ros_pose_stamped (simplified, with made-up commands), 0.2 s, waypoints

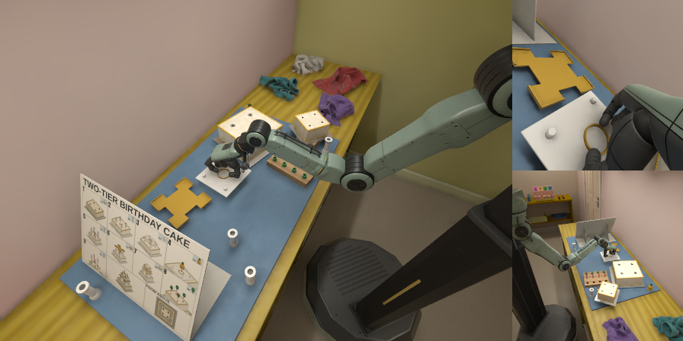R 457 558 59, 3 4 -100, 62 79 5, 26, tips 22 26 129, 22 88 131, 8 54 76, -13 51 68. Base. Camera -168 654 790, 62 -23 -75, -35 -94 -1
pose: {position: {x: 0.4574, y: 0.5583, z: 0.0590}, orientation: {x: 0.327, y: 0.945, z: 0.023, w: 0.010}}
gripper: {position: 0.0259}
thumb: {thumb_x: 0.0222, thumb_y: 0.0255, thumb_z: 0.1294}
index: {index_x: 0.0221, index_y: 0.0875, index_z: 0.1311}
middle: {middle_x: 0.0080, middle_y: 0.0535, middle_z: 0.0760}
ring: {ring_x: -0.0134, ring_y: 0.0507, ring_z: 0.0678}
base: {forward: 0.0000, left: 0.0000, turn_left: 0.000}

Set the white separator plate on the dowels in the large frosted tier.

pose: {position: {x: 0.4663, y: 0.5503, z: 0.0889}, orientation: {x: 0.333, y: 0.942, z: 0.023, w: 0.010}}
gripper: {position: 0.0105}
thumb: {thumb_x: 0.0233, thumb_y: 0.0421, thumb_z: 0.1237}
index: {index_x: 0.0247, index_y: 0.0713, index_z: 0.1250}
middle: {middle_x: 0.0080, middle_y: 0.0536, middle_z: 0.0766}
ring: {ring_x: -0.0134, ring_y: 0.0508, ring_z: 0.0676}
